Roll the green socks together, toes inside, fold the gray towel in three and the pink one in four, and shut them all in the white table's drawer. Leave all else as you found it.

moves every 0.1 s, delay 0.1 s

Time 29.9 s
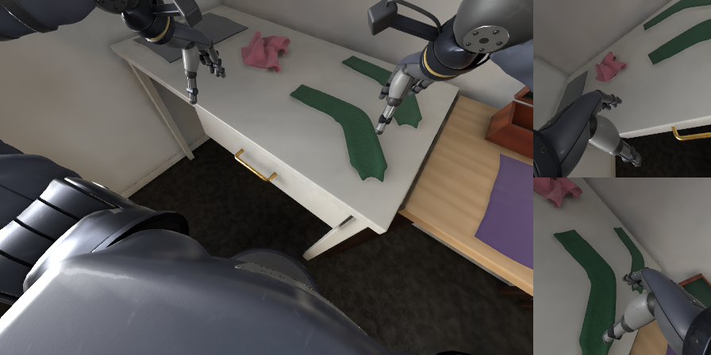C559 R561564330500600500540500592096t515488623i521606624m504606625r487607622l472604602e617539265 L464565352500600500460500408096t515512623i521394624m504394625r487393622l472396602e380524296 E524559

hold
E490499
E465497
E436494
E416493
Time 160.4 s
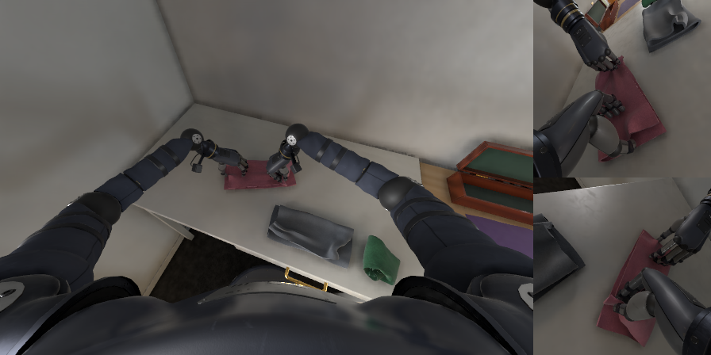C557 R516652346534594500406534500002t515535626i520552626m504552626r488548622l472549609e583599300 L465656355502600500400502491058t515490624i521416626m504417625r487416621l472414609e400599289 E500557

R505499500
hold
hold
hold
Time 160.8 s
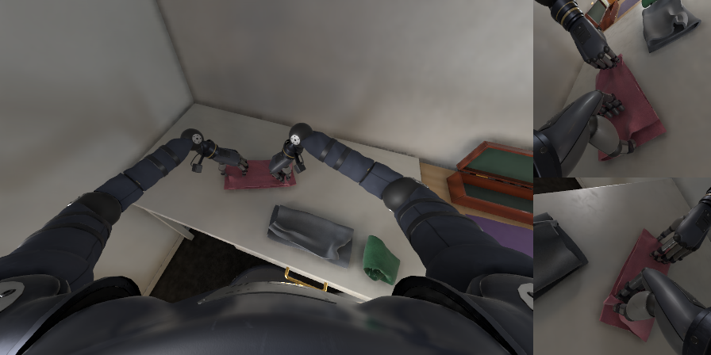C557 R517652346534594499406534499002t515535626i520552626m504553626r487548622l472549609e584599299 L465656355503600500400503491059t515490624i521416625m504416625r487416621l472414609e400599289 E500557

R503502500500500498500 Li499501500m500501500
R506504501500500496500 Li499502500
R508505501500500495500
R508505501500500495500
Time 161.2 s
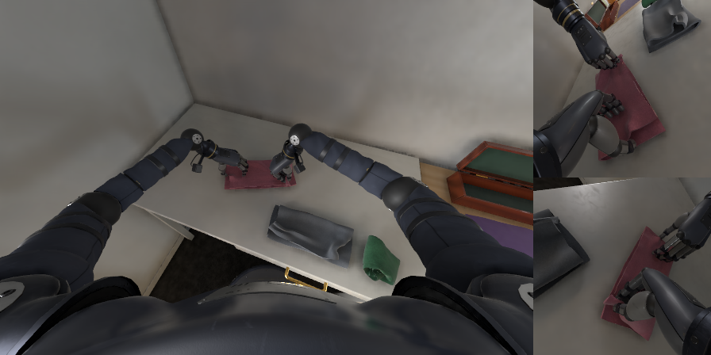C557 R519653347538593499407538499002t515535626i520552626m504553626r487549623l472549609e583598300 L465656355502600500400503491059t515490624i521416625m504415625r487416621l472414609e400599289 E500557

Lm500502499
Li500502501
R501500500
Lm500503500
Rt502524492
R502499500t501516494i500495498m500499498r499504500l499505501 Li501503500
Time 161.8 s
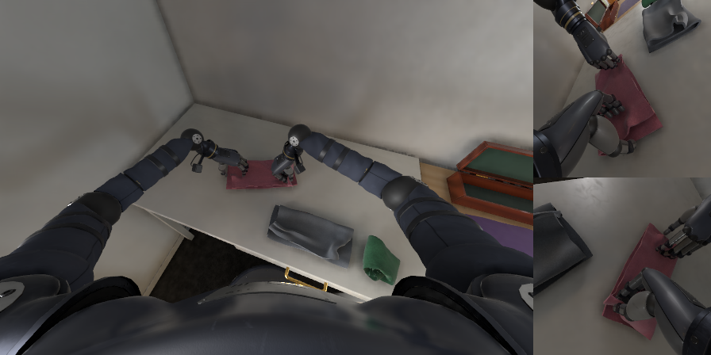C557 R520654347540592500408540499002t515535626i520552626m504553626r487549623l472549609e583598300 L465656355502600500400502491059t515490624i521416626m504416625r487416621l472414609e400599289 E500557

R504499500t501500498i501511501m500510500r500511500l498514501
R505499500t500488498i500513499m500516499r500520500l500520500
R504499500t500486499i500519499m501515499r501516499l501516500 Li500502499
R503499500t500487500m501511500l501509499
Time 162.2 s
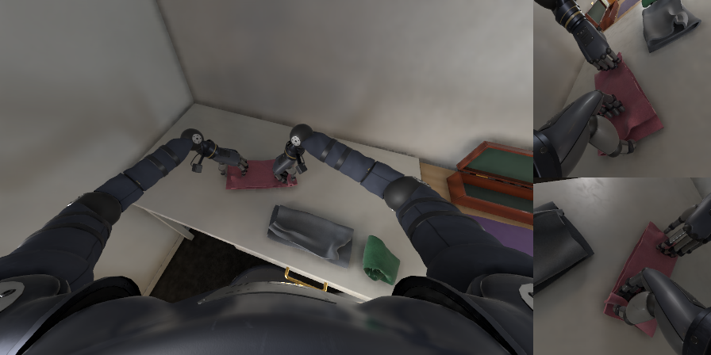C557 R522654347540591500409540499018t515530624i521562626m504565625r487564623l471565610e584598300 L465656355502600500400502491057t515490624i521418626m504418625r487416621l472414609e400599289 E500557

R503499500t500495500i500507500m500504500r500505499l501506499 Lm499501501
R504499500i500502500
R504499500 Li500499500m500500501
R504499500
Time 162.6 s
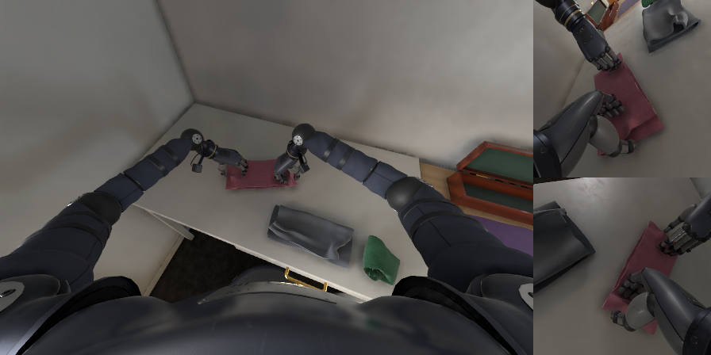C557 R523653347540592500408540499035t515522624i521572625m504571625r487572622l472573609e586598299 L465656355502600500400502491057t515490624i521418625m504418626r487416621l472414609e400599289 E500557

R504497500500501501500 Lm500499500
R506490499500503505500
R508481497501505511500 Li500499501
R510476497501507514500
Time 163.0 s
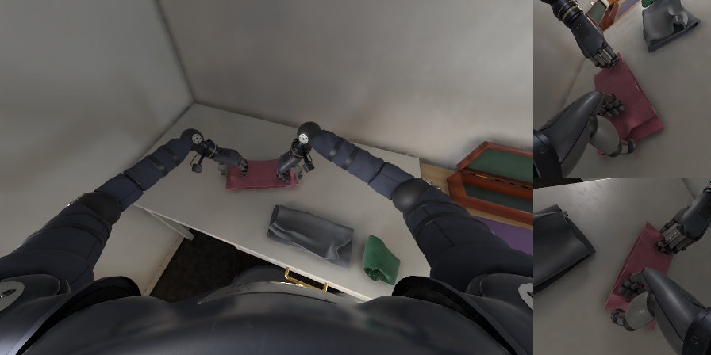C557 R526649346533595499406533503035t515522624i521572625m504571625r487572621l472574609e591597296 L465656355502600500400502491058t515490624i521417625m504417626r487416621l472414609e400599289 E500557

R510478497501507513500 Lm500499500
R506486498500504508500
Li499499500
hold
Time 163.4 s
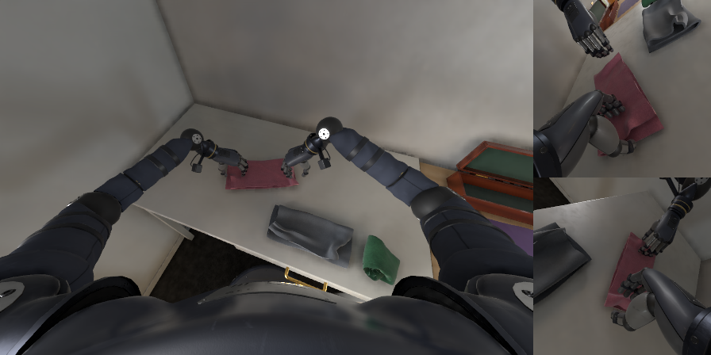C557 R528642345520598498403521510035t515522624i521572625m504571625r487572621l472574609e597597292 L465656355502600500400502491058t515490624i521417626m504417625r487416621l472414609e399599289 E500557

hold
R509494498501507503500 L504488500t500499500r500503500l500503500
R518489495503513506500 L510476501t500493500i500502500m500502500r500506500l500506500
R522487492503516507500 L522478502t501488499i500506499m500504499
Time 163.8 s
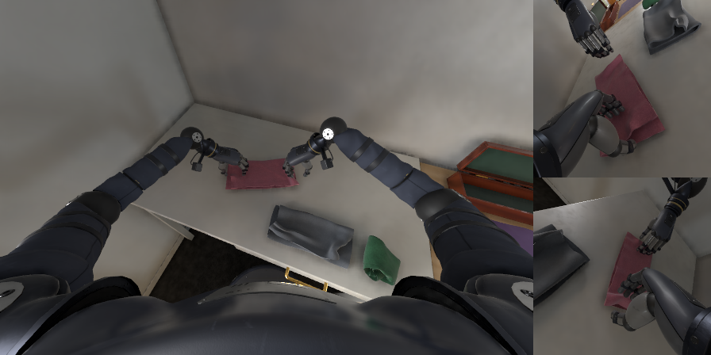C557 R531640344516599498403516519035t515522624i521572625m504571625r487572621l472574609e603597288 L467651355502600500400502491056t515488624i520417626m504417626r487419621l472417609e400598290 E500557

R521487491503516507500 L533488502500501499500t500501500i501501500m500501500r500499500l500498500
R521487493503516507500 L537495503t500505500
R521487494503515508500 L537497504e522500514
R520487493503515508500 L538498504e523499514
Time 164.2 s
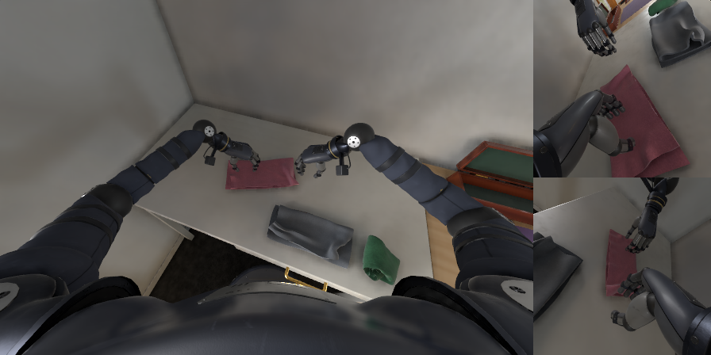C557 R540634341504600500409504542035t515522624i521572625m504571625r487572621l472574609e614595276 L482648356503600500400503492055t515488624i521418626m504418625r487418621l472415609e408598295 E500557

R520487492503516507500 L536501503500501499500
R521487492503516507500 L526508502
R519488493502514507500 L514515501
R511493496501509504500 L505520500
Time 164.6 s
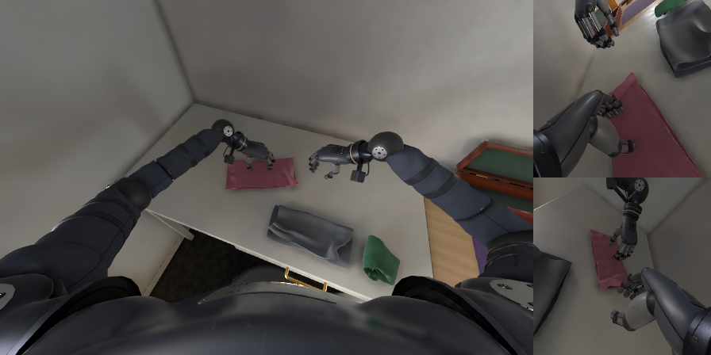C557 R547629339495600504420494560035t515522624i521572625m504571625r487572621l472574609e622591267 L492650357504600499400504493056t515489624i521418626m504418625r487418621l472415609e415599299 E500557

R503497498 L501520500
L499513500
hold
hold
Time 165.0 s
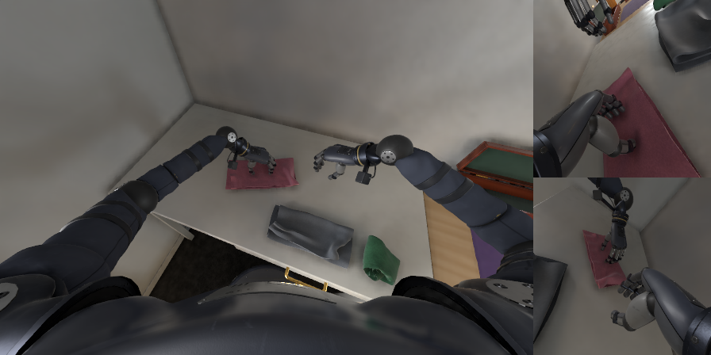C557 R549628338493600505424492564035t515522624i521572625m504571625r487572621l472574609e625589263 L494656357504600500400504493056t515489624i521418626m504418625r487418621l472415609e418601298 E500557

L500502500t500495501i500504500m500504500r500504500l500505500
Lt500494501m500505500r500505500
L501502500t500494500i500505500m500505500r500505500l500505500
Li500506500m500505500r500505500l500505500
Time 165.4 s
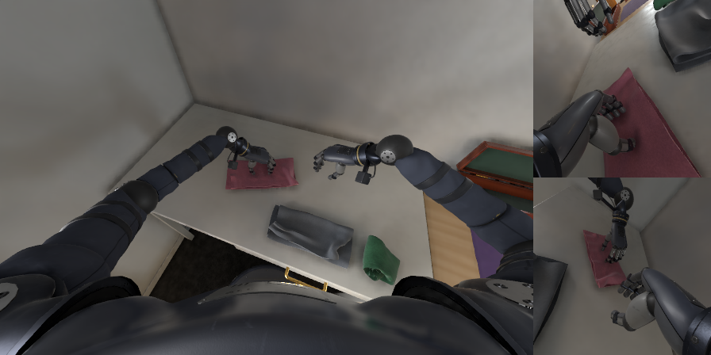C557 R549628338493600505423492564035t515522624i521572625m504571625r487572621l472574609e625589263 L494656358504600500400504493050t515487625i521421626m504421625r487422621l472420609e418601298 E500557

L501502500i500506500m500505500r500505500l500505500
L501502500t500495500i500507500m500505500r500505500l500505500
L502502500i500507500m500505500r500505500l500505500
Lt500495500i500507500m500505500r500504500l500505500
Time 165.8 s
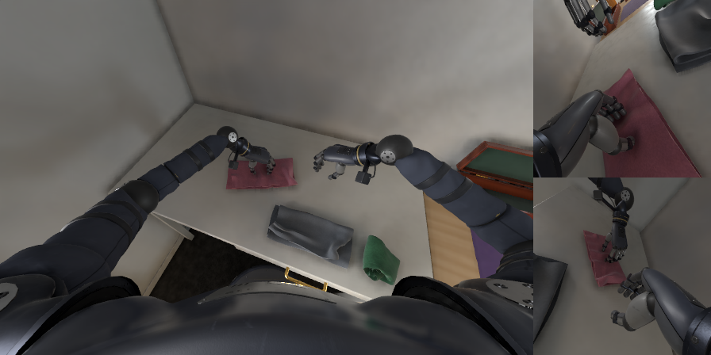C557 R549628338493600505423492564035t515522624i521572625m504571625r487572621l472574609e625589263 L494656358504600500400504493040t515483625i521429626m504428625r487428621l472427609e419601299 E500557

L501502499t500494500i500508500m500505500r500504500l500505500
L501502499t500494500i500508500m500506500r500504500l500505500
Lt500494500i500508499m500505500r500504500l500505500
L501502500t500493500i500509499m500505500r500504500l500505500
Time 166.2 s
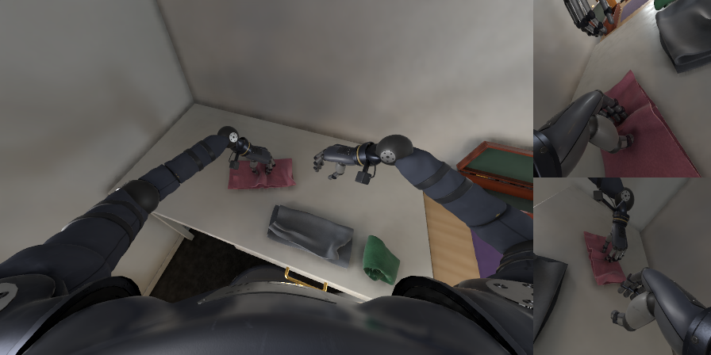C557 R549628338493600505423492564035t515522624i521572625m504571625r487572621l472574609e625589263 L495656358504600500400504493030t515479625i521436626m504434626r487433621l472432609e419601299 E500557

L501502500t500493499i500508499m500506499r500504500l500505500
L501502500t500492500i499507500m500506500r500504500l500505500
L501502500t501492500i499507500m500505500r500504500l501505500
Li500507499m500505500r500504500l501505500
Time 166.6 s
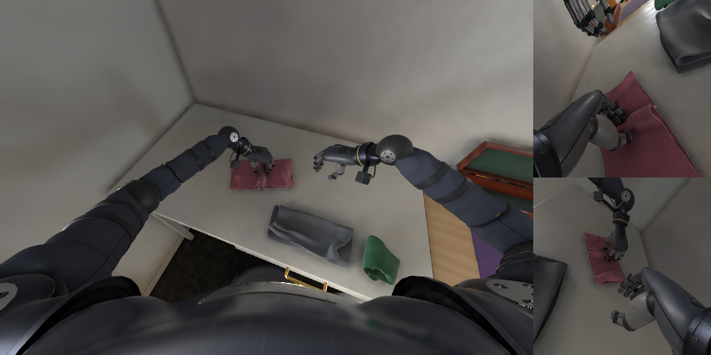C557 R549628338493600505423492564035t515522624i521572625m504571625r487572621l472574609e625589263 L496656358504600500400504493017t514474625i521444627m504440626r487438621l472439609e420601299 E500557

L501502499t501491499i500509498m500506500r500504500l500505500
Lt500495499i500508498m500506500r500504500l500505500
L501502500m500506500r500505500l500505500
L501502500i500503499m500507499r500505500l500505500
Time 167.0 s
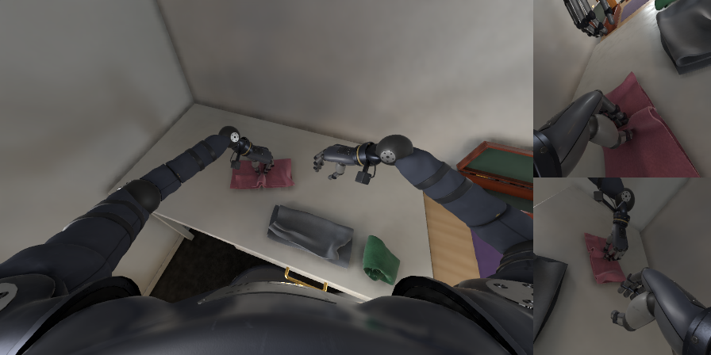C557 R549628338493600505423492564035t515522624i521572625m504571625r487572621l472574609e625589263 L496656358504600500400504493011t515473626i522449626m504445626r487443621l472445609e420601299 E500557

Lm500507499r500505500l500505500
L500502500t500490498i499504499m500503499r500507500l500504500
Lt501483496i499507497m501504497r500506500
Lt502476494i499511496m501505497
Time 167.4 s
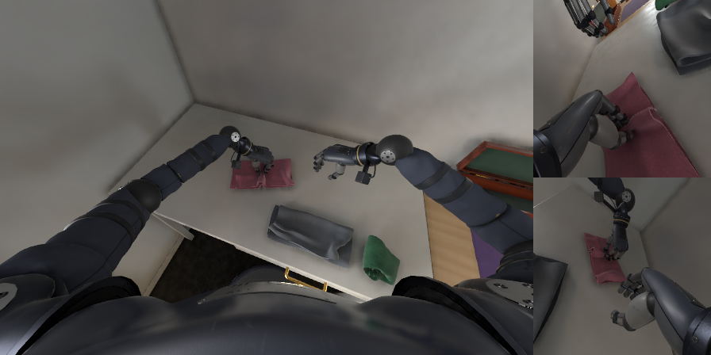C557 R549628338493600505423492564035t515522624i521572625m504571625r487572621l472574609e625589263 L496656358504600500400504493009t515474626i521450626m503449626r487450622l472450609e420601299 E500557

L500502499t502475493i498512495m501506497
hold
L500501499i498513495
L498486500
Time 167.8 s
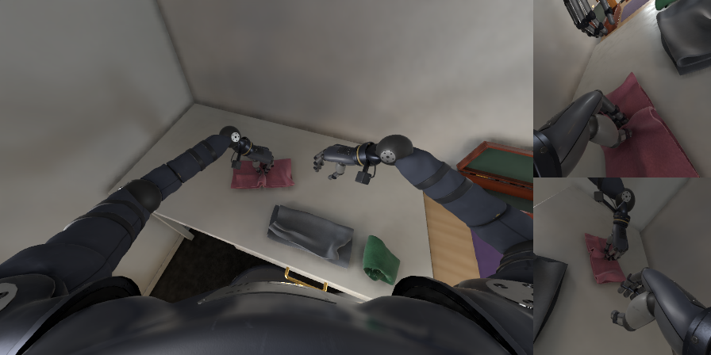C557 R549628338493600505423492564035t515522624i521572625m504571625r487572621l472574609e625589263 L497656358504600500400504493006t515470625i519449626m504449626r487453622l472451609e420601299 E500557

L496465500
L495451500t501478493m500507497
L495448499t501477493
R500500500 L491450498e484479507
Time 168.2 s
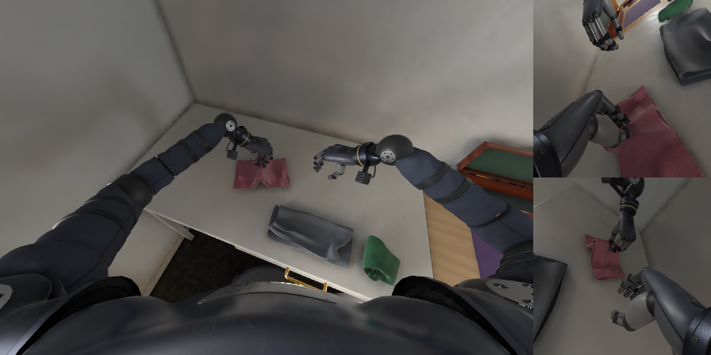C557 R549628338493600505423492564035t515522624i521572625m504571625r487572621l472574609e625589263 L495641358504600500400504493005t516470625i523450625m504449626r487453622l472451609e416597300 E500557

L487452497500500500500
L478458494500500499500i497512495m501507497
L469464490500501497500
L461469487500502496500
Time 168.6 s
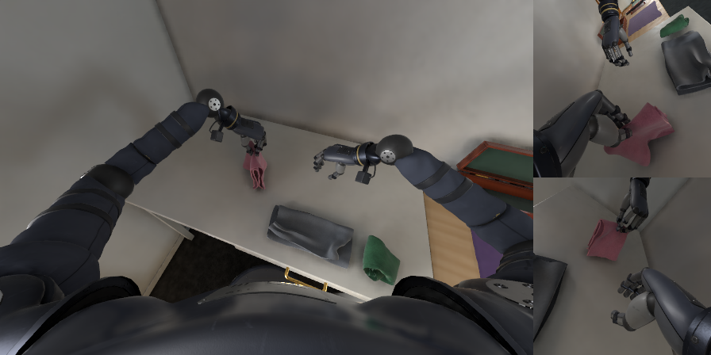C557 R549628338493600505423492564035t515522624i521572625m504571625r487572621l472574609e625589263 L487621355505600501400505493004t516469625i521450626m503449626r487453622l472451609e408589302 E500557

L458473486499502496500
L458476486499501497500
L458477486500501497500
L458477486500501497500
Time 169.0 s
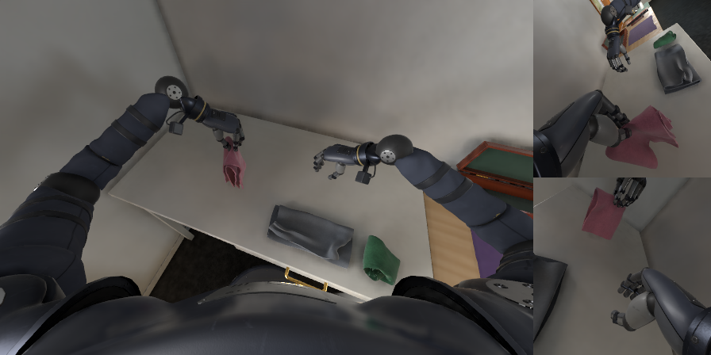C557 R549628338493600505423492564035t515522624i521572625m504571625r487572621l472574609e625589263 L470609350511599501401511495004t515469625i520449626m503449626r487453622l472451609e394586294 E500557

L458478486499502497500
L471485491
L489494496499500499500
hold
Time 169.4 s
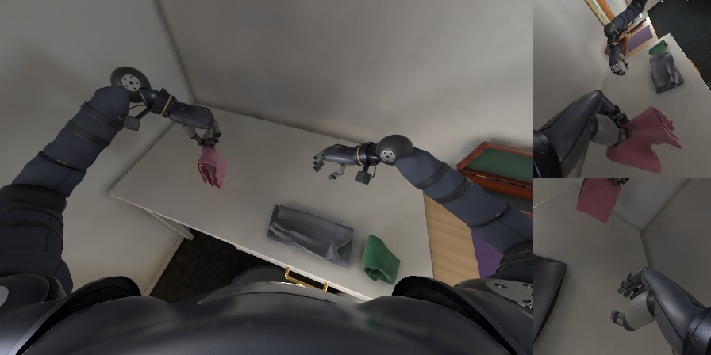C557 R549628338493600505423492564035t515522624i521572625m504571625r487572621l472574609e625589263 L456601345515599501401515496004t515468625i520449626m503449627r487453621l472451609e384582285 E500557

hold
hold
hold
L499500500
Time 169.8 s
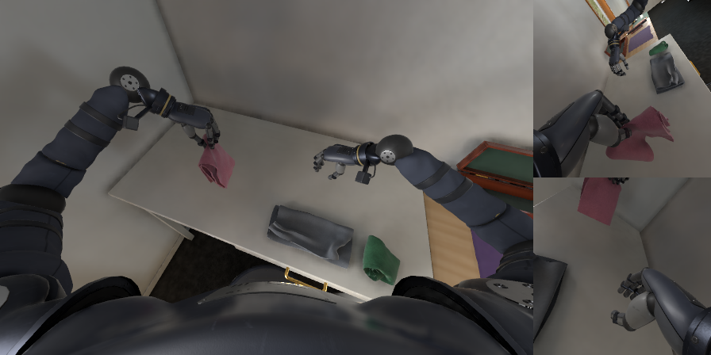C557 R549628338493600505423492564035t515522624i521572625m504571625r487572621l472574609e625589263 L456602345515599500401515496004t515468625i520449626m503449627r487453621l472451609e383582285 E500557

hold
hold
L500500500
hold
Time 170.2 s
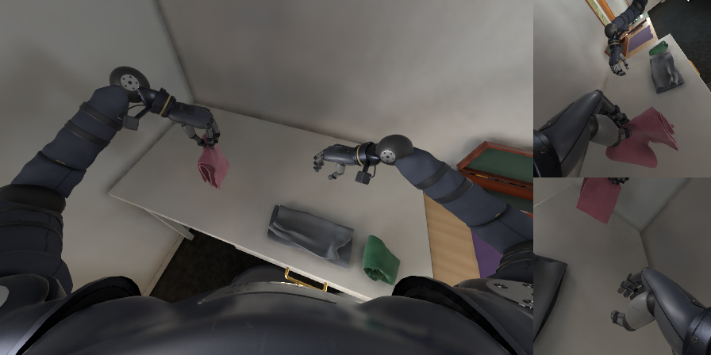C557 R549628338493600505423492564035t515522624i521572625m504571625r487572621l472574609e625589263 L456602345514599500401514496004t515468625i520449626m503449627r487453621l472451609e383582285 E500557

hold
hold
hold
hold
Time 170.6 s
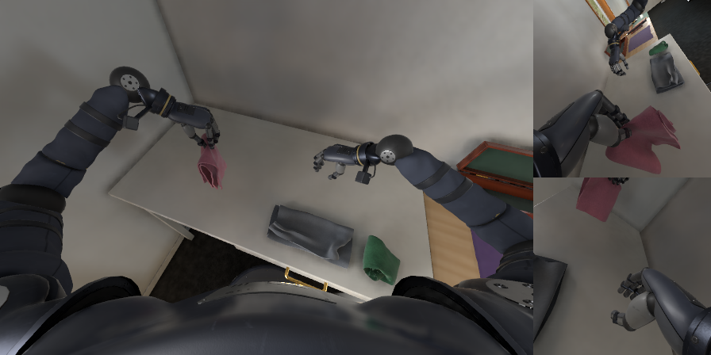C557 R549628338493600505423492564035t515522624i521572625m504571625r487572621l472574609e625589263 L456602345515599500401514496004t515468625i520449626m503449627r487453621l472451609e383582285 E500557

hold
hold
hold
B495500497
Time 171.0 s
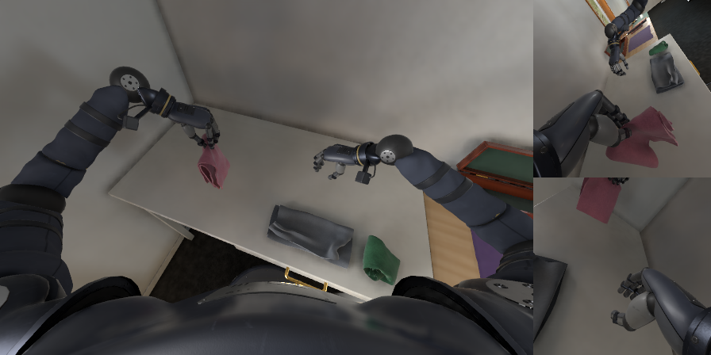C557 R549628338493600505423492564035t515522624i521572625m504571625r487572621l472574609e625589263 L456602345514599500401514496004t515468625i520449626m503449627r487453621l472451609e383582285 E500557

B486500493
B476500487
B467501480
B458501474
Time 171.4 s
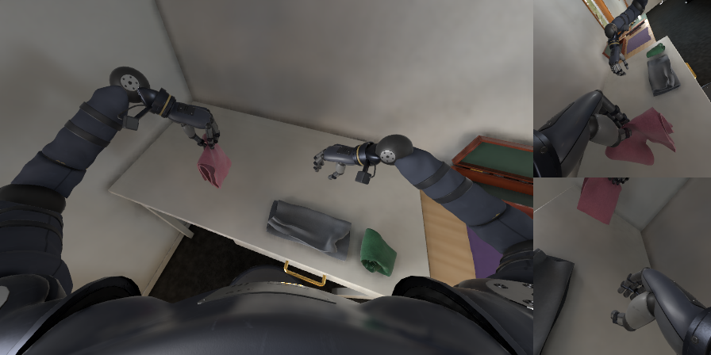C557 R549628338493600504423492564035t515522624i521572625m504571625r487572621l472574609e625589264 L456602345515599500401515496004t515468625i520449626m503449627r487453621l472451609e383582285 E500557

B450502473
B444502471
R500499498 B438502468
B434502467
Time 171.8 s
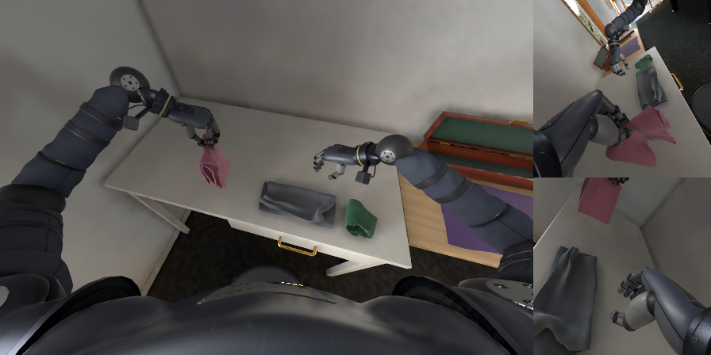C557 R549628338493600505423492564035t515522624i521572625m504571625r487572621l472574609e625589262 L456602345514599500401514496004t516468625i520449626m503449626r487453621l472451609e383582285 E500557

B432503465
B431503465
L501500500 B431503467
B433502469
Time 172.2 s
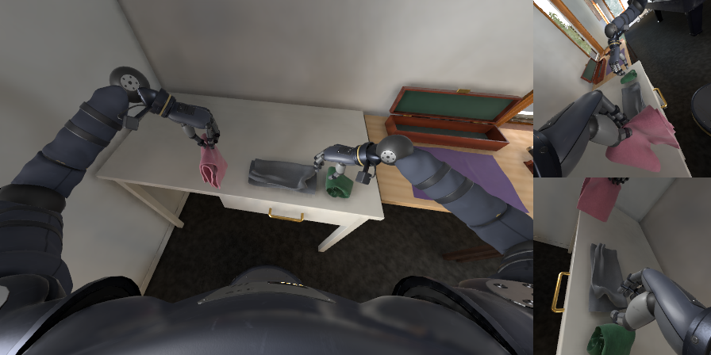C557 R549628338493600505423492564035t515522624i521572625m504571625r487572621l472574609e625589263 L456602345514599500401514496004t516468625i520449626m503450626r487453621l472451609e383582285 E500557

L499500500 B437502470
B442502472
B448502475
B456502479
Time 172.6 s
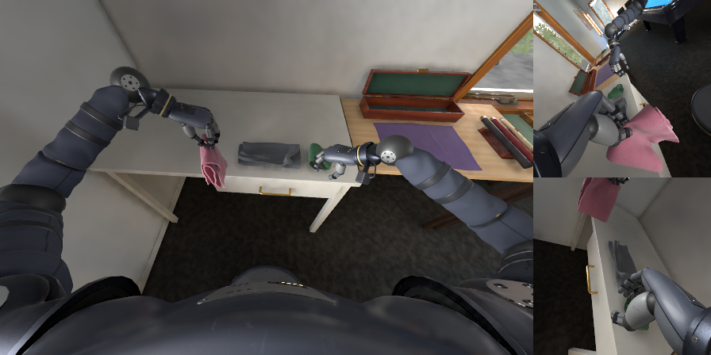C557 R549628338493600505423492564035t515522624i521572625m504571625r487572621l472574609e624589267 L456602345514599500401514496004t517468625i520449626m503450626r487453621l472451609e383582288 E500557

B464501484
R499501502 L499501502 B473501489
L498501502 B482501493
hold
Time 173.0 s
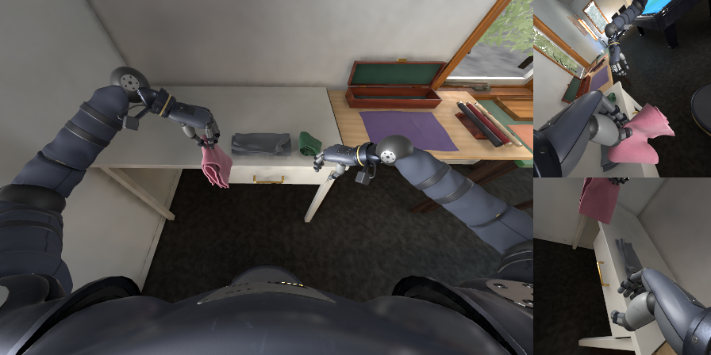C557 R549628338493600505423491564035t515522624i521572625m504571625r487572621l472574609e625589265 L456601345514599500401514496004t517468625i520449626m503450626r487453621l472451609e383582287 E500557

hold
hold
hold
hold
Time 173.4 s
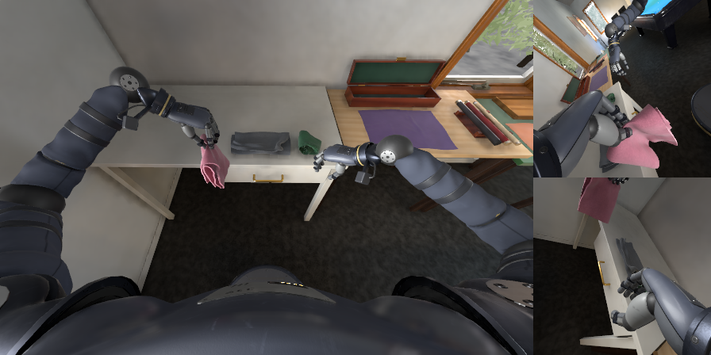C557 R549628338493600505423492564035t515522624i521572625m504571625r487572621l472574609e625589262 L456602345515599500401514496004t517468625i520449626m503450626r487453621l472451609e383582285 E500557

hold
hold
hold
B500500500
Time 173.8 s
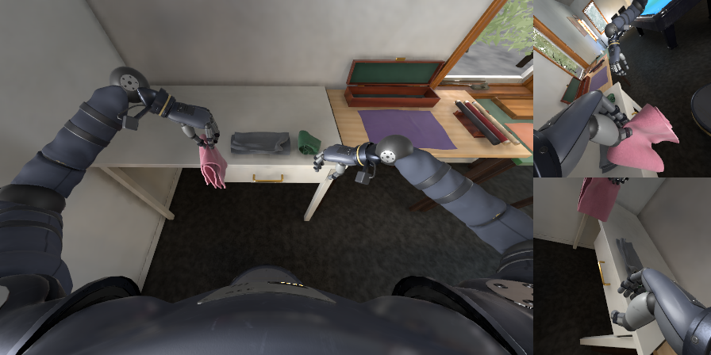C557 R549628338493600505423492564035t515522624i521572625m504571625r487572621l472574609e625589263 L456602345514599500401514496004t517468625i520449626m503450626r487453621l472451609e383582285 E500557

hold
hold
hold
hold
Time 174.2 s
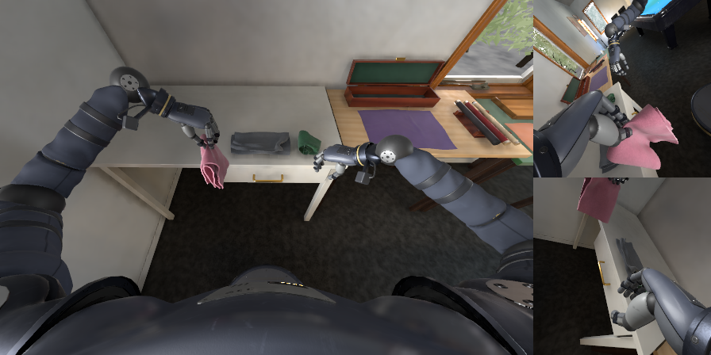C557 R549628338493600505423492564035t515522624i521572625m504571625r487572621l472574609e625589263 L456602345514599500401514496004t517468625i520449626m503450626r487453621l472451609e383582285 E500557

hold
hold
hold
hold
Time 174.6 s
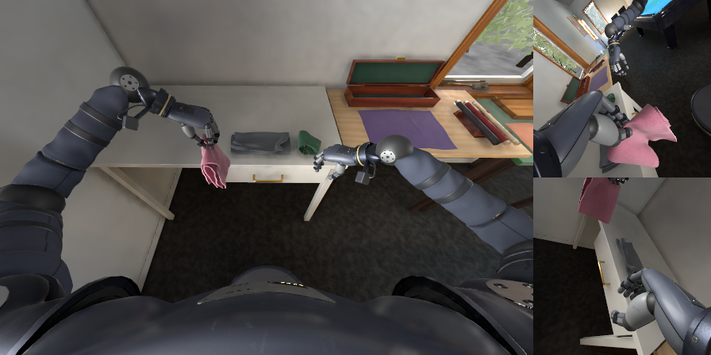C557 R549628338493600505423492564035t515522624i521572625m504571625r487572621l472574609e625589263 L456602345514599500401514496004t517468625i520449626m503450626r487453621l472451609e383582285 E500557

hold
hold
hold
hold
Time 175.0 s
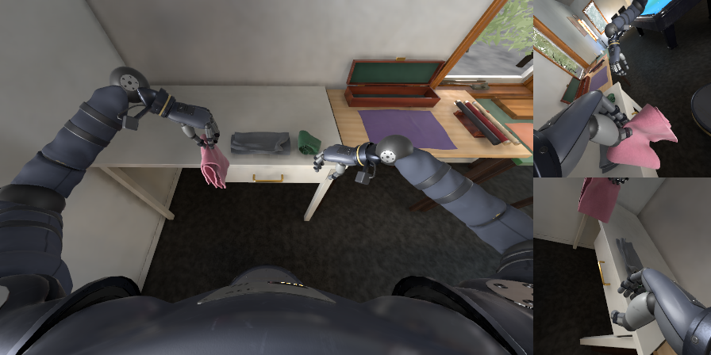C557 R549628338493600505423492564035t515522624i521572625m504571625r487572621l472574609e625589263 L456602345514599500401514496004t517468625i520449626m503450626r487453621l472451609e383582285 E500557

hold
hold
hold
hold
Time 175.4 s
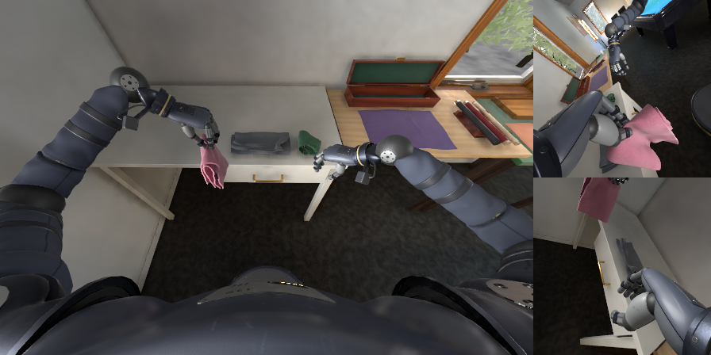C557 R549628338493600505423492564035t515522624i521572625m504571625r487572621l472574609e625589263 L456602345514599500401514496004t517468625i520449626m503450626r487453621l472451609e383582285 E500557

hold
hold
hold
hold
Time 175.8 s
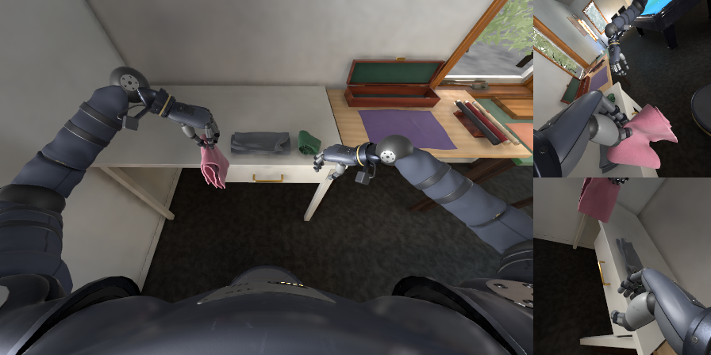C557 R549628338493600505423492564035t515522624i521572625m504571625r487572621l472574609e625589263 L456602345514599500401514496004t517468625i520449626m503450626r487453621l472451609e383582285 E500557

hold
hold
hold
hold
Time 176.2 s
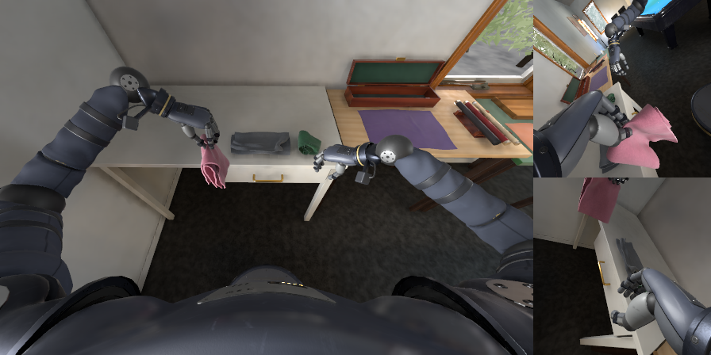C557 R549628338493600505423492564035t515522624i521572625m504571625r487572621l472574609e625589263 L456602345514599500401514496004t517468625i520449626m503450626r487453621l472451609e383582285 E500557

hold
hold
hold
hold
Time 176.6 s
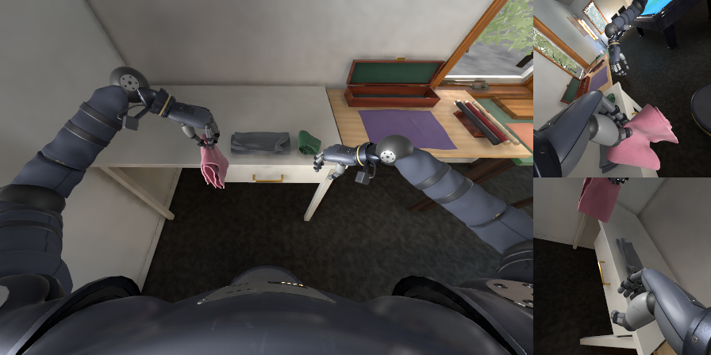C557 R549628338493600505423492564035t515522624i521572625m504571625r487572621l472574609e625589263 L456602345514599500401514496004t517468625i520449626m503450626r487453621l472451609e383582285 E500557

hold
hold
hold
hold
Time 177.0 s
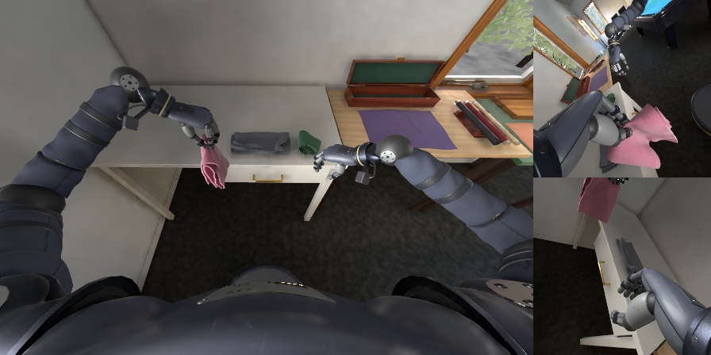C557 R549628338493600505423492564035t515522624i521572625m504571625r487572621l472574609e625589263 L456602345514599500401514496004t517468625i520449626m503450626r487453621l472451609e383582285 E500557

hold
hold
hold
hold
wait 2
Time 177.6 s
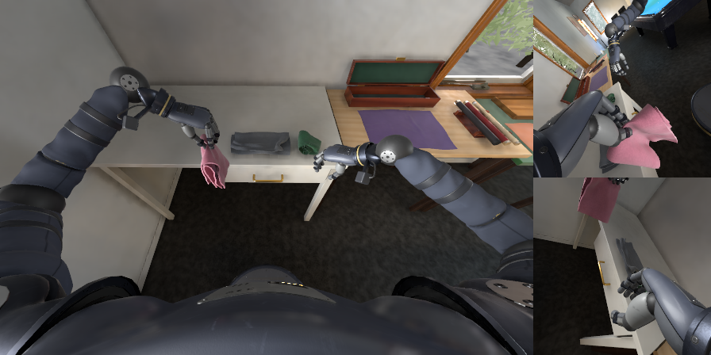C557 R549628338493600505423492564035t515522624i521572625m504571625r487572621l472574609e625589263 L456602345514599500401514496004t517468625i520449626m503450626r487453621l472451609e383582285 E500557

hold
hold
B503500500
B511500500
B518500500
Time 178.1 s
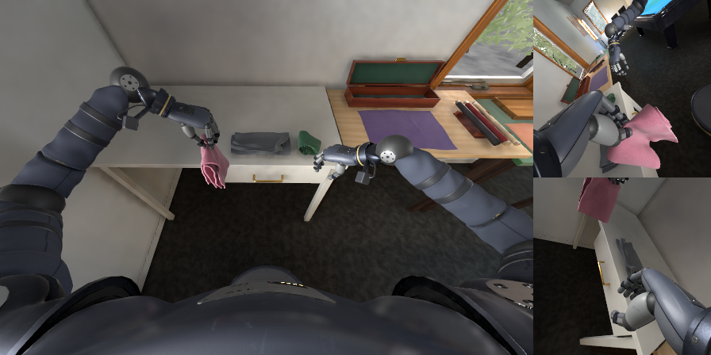C557 R549628338493600505423491564035t515522624i521572625m504571625r487572621l472574609e625589264 L456601345514599501401514496004t517468625i520449626m503450626r487453621l472451609e383582286 E500557

B516500499
hold
hold
hold
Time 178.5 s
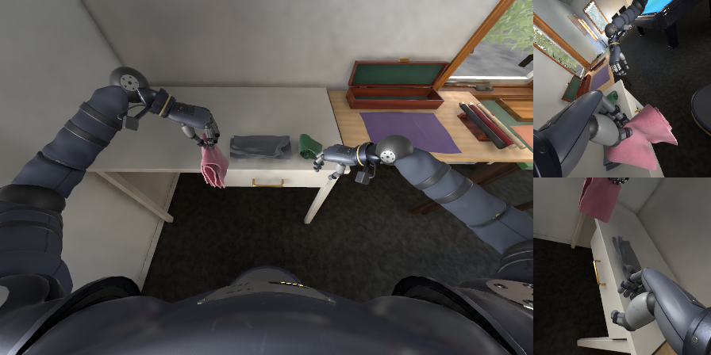C557 R549629337493600504423492564035t515522624i521572625m504571625r487572621l472574609e625589262 L456602344514599500401514496004t517468625i520449626m503450626r487453621l472451609e383582284 E500557

hold
hold
hold
hold
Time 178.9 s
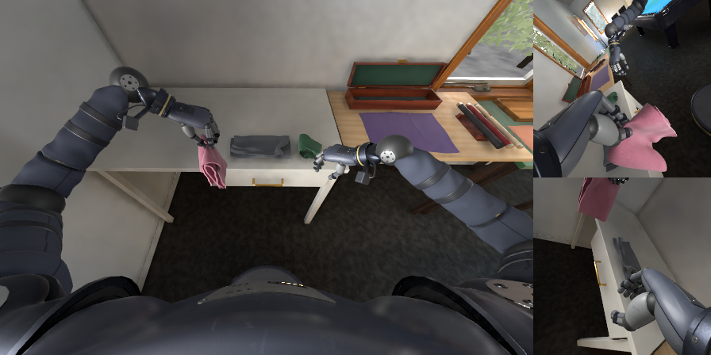C557 R549628338493600505423492564035t515522624i521572625m504571625r487572621l472574609e625589262 L456602345514599500401514496004t517468625i520449626m503450626r487453621l472451609e383582285 E500557

hold
hold
hold
Re504490503
